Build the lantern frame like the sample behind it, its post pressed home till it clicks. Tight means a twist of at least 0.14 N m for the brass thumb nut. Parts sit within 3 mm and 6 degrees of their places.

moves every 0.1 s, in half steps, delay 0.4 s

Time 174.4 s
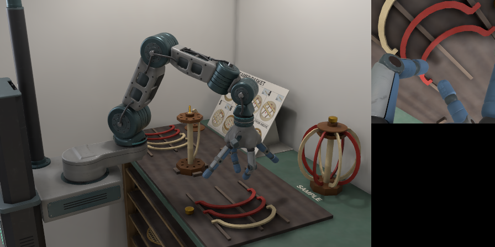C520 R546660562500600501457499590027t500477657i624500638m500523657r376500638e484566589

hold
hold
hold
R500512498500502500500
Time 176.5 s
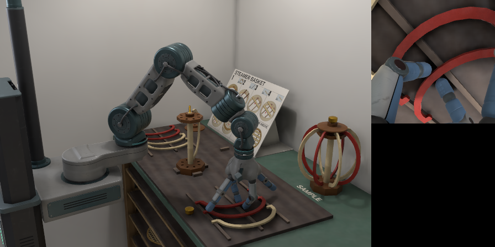C520 R546682560500600500452500587015t500484657i624500638m500518657r376500638e494573583

Ri496500504r504500504
Rt500505498i494500505m500494497r506500505
Ri495500504r505500504
Ri496500503r504500503
Ri494500504r506500504
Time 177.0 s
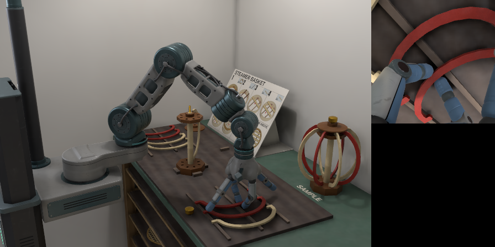C520 R546682560500600500452500587010t500487657i624500639m500516657r376500639e494573583

Ri494500505r506500505
R500498500i494500504r507500505
R500486500
R500472500i499500501r500500499
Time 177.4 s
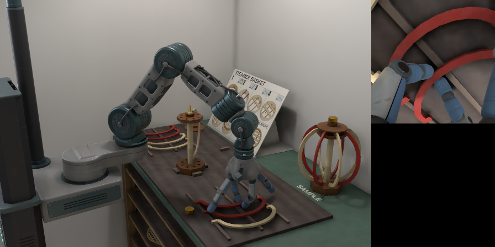C520 R546682560500600500452500587009t500488657i617500644m500516657r383500644e494573583

R500450500i498500501r501500500
R500436500500506500500
R497434497502522499500i500500499
R493444496506540499500i499500500
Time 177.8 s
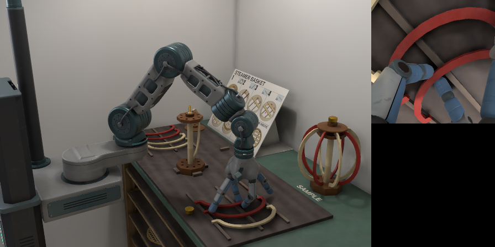C520 R546680560500600500452500587009t500488657i611500649m500516657r390500650e493572584

R487458493510564500500e477494501
R486470491512586501500
R483480492514598501500
R482484490516602504500
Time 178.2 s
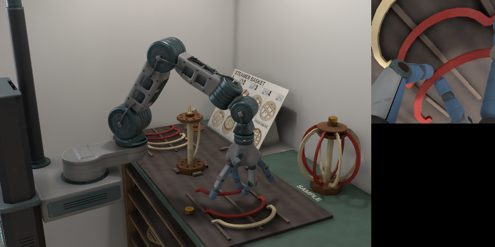C520 R546668560501600501462500592009t500488657i610500649m500516657r391500649e487567585

R480484489517604506500
R480484489517604508500
R482484490519602508500
R481486492520600511500
